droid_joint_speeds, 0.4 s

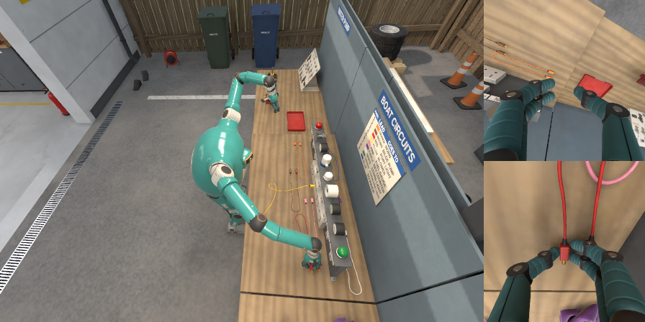R joints 75 71 -82 51 93 -64 -12, 546 -587 819, 8 -19 -98, 98 19 5, 13, tips 0 -15 146, 12 17 147, -12 14 147. L joints 145 110 -101 126 110 -99 -26, 337 371 1154, 21 7 -98, -35 94 -1, 28, tips 0 23 145, 12 -22 146, -12 -22 146. Torso joints 466. Base. Camera 278 -928 2197, -11 61 -78, 99 8 -7

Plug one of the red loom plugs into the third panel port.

[0.02, 0.03, 0.01, 0.04, -0.01, -0.03, 0.02, 0.92, 0.000, -0.011, 0.001, 0.000, -0.005, 0.001, 0.000, 0.009, 0.000, 0.00, 0.00, 0.00, 0.00, 0.00, 0.00, 0.00, 0.77, 0.000, 0.000, 0.000, 0.000, 0.000, 0.000, 0.000, 0.000, 0.000, 0.000, 0.000, 0.000, 0.000]
